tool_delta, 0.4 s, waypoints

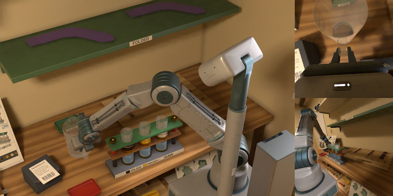R -281 1235 1299, -22 86 45, 90 0 44, 22. Base. Camera 1328, -1 60 80, 100 1 0

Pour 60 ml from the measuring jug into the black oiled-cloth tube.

R504500493500499499479 B500500500
